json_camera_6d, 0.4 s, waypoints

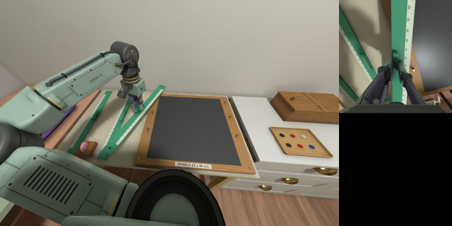R -152 -33 562, -1 67 74, 91 31 -27, 12. Base. Head 5 48. Camera 512, 0 -67 -74
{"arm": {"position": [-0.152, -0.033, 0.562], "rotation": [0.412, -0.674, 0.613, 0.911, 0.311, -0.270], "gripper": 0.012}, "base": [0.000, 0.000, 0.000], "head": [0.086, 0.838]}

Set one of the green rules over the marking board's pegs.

{"arm": {"position": [-0.052, -0.011, 0.544], "rotation": [0.775, -0.465, 0.428, 0.632, 0.576, -0.519], "gripper": 0.000}, "base": [0.000, 0.000, 0.000], "head": [0.085, 0.837]}
